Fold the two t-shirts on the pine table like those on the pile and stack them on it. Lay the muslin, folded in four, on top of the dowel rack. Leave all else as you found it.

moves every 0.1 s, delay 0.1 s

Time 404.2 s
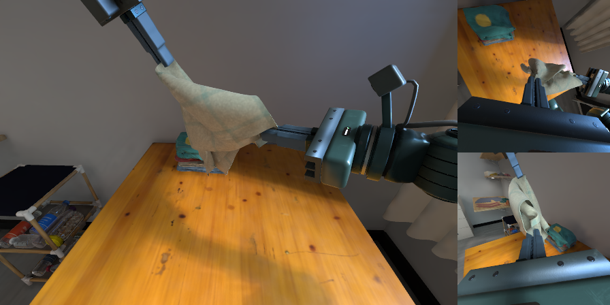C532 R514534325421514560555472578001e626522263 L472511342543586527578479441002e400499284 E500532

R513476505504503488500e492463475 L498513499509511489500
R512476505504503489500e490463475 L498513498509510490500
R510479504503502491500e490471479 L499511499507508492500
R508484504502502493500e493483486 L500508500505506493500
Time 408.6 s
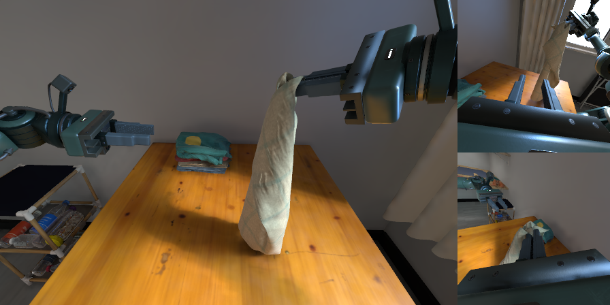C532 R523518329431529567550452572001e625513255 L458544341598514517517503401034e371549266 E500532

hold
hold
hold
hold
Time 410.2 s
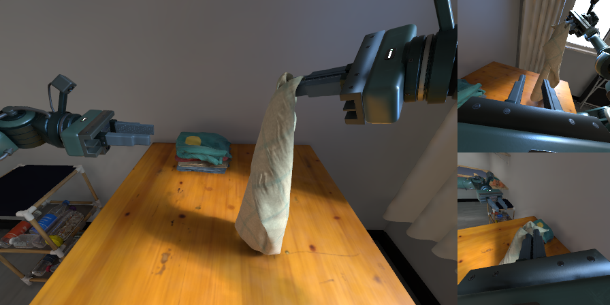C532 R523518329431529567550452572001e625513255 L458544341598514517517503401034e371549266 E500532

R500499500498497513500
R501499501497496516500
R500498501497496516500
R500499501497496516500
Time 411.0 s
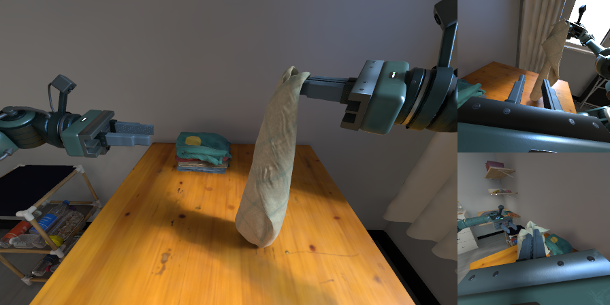C532 R523516329419501559557482580001e629525255 L458544341598514517517503401034e371549266 E500532

R499498501497494513500
R494498499497493508500
R493500499498493503500
R500498501e494467492
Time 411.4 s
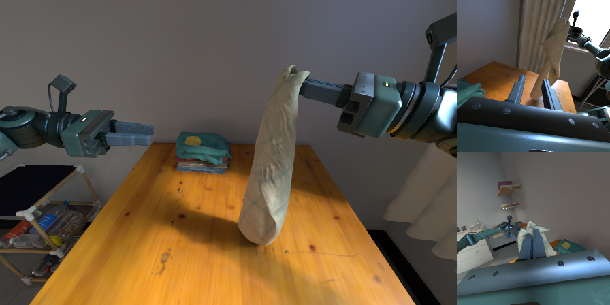C532 R521516329414490551551494586001e629530258 L458544341598514517517503401034e370549266 E500532

R505497503500497500500
R504496502500497500500
R501498502499496500500
R499498501498494500500
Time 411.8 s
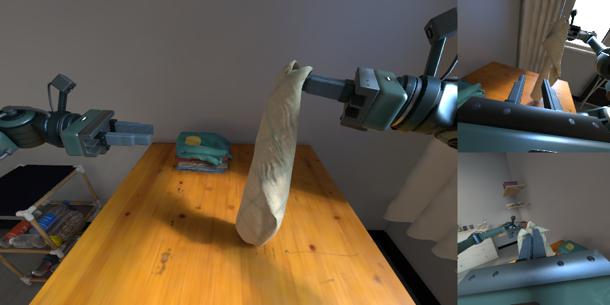C532 R522515330412490546547494588001e627518255 L458544341598514517517503401034e371549266 E500532

R498497501498489499500e491480504
R498495502497485499500
R498495503496484500500e488484515
R497494502497483500500e489492519
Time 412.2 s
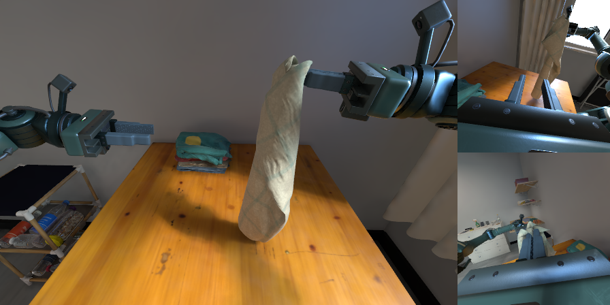C532 R522513331405492531531498595001e623510257 L458544341598514517517503401034e371549266 E500532

R497494502497483500500e489495521 Le500497499
R498494502497484499500e489496521
R498492502498486498500e489496519
R499489502500490495500e489495515
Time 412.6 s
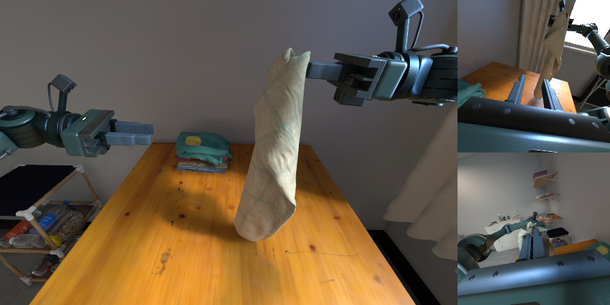C532 R521511332400494507507502600001e618507265 L458544341598514517517503401034e370548266 E500532

R499484503504495491500e490490506
R499480504507499487500e490485500
R499478504508501485500e489482498
R500478504507502485500e488482498
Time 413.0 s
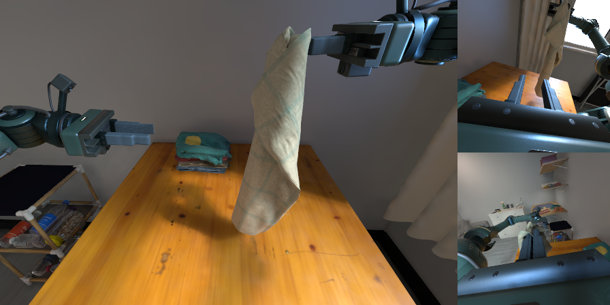C532 R520503333400510501500495600001e614503269 L458543341598514517517503401034e370548266 E500532

R500478504507502485500e487483500
R500479504508501485500e485484501
R500479505508501486500e485484502
R500478505509502487500e486486501
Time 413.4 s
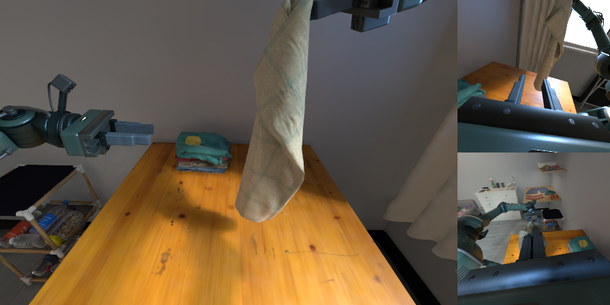C532 R521494335405532505500484599001e608495268 L458544341598514517517503401034e370548266 E500532

R500476504511504489500e489488499
R500476504513505491500e491490496
R500475504513506492500e491490496
R500475504513506492500e491491497
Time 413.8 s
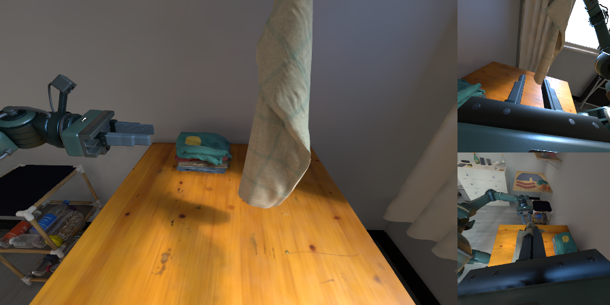C532 R521484337412545517502467594001e603490268 L458544341598514517517503401034e370548266 E500532

R499475504513506492500e490491498
R500479503512505493500e492492499
R500488502507503496500
hold
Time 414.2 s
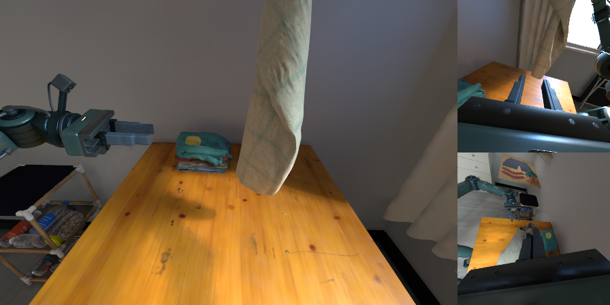C532 R521474339419550532504451587001e599486267 L458543341598514517517504401034e371548266 E500532

R500500501500500500500
R500500500
hold
E500498
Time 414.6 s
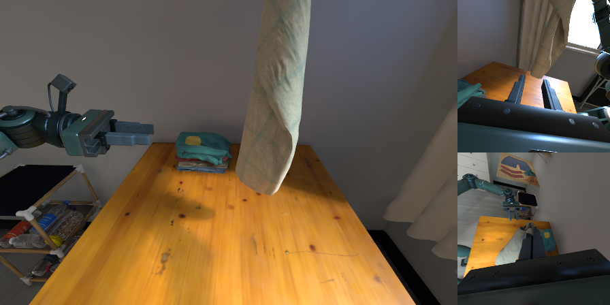C532 R521473339420550533504450587001e598486267 L458544341598514517517503401034e370548266 E500532

E500487
E500471
E500464
hold
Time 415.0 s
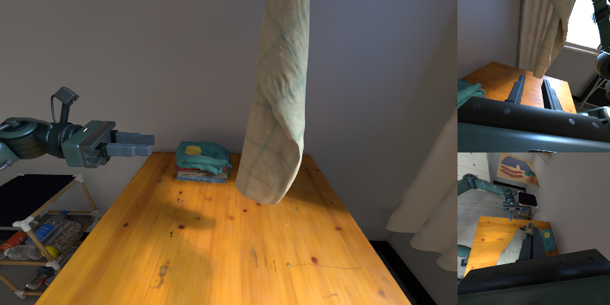C528 R521475339420550532504450587001e598487266 L458545341598514517517503401034e370549265 E500528

hold
hold
hold
hold
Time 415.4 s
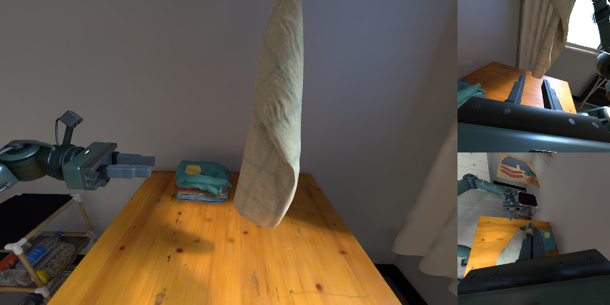C524 R520476338420550532504450587001e598488266 L458546340598514517517503401034e370551265 E500524

hold
hold
hold
hold
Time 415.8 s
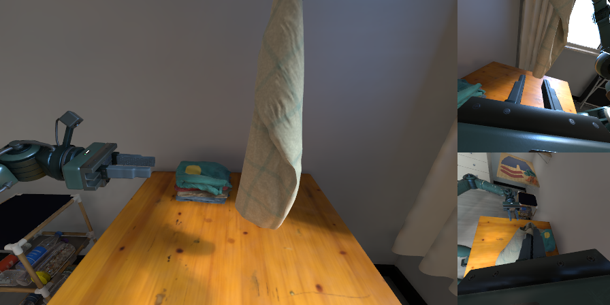C524 R521476338420550532504450587001e598488266 L458546340598514517517503401034e370551265 E500524

hold
hold
hold
hold
hold
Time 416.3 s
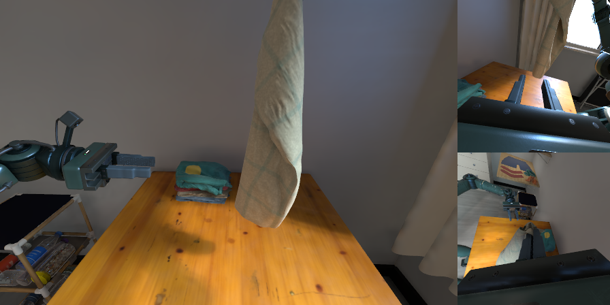C524 R521476338420550532504450587001e598488266 L458546340598514517517503401034e370551265 E500524

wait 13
E500498
E500485
E500462
E500445
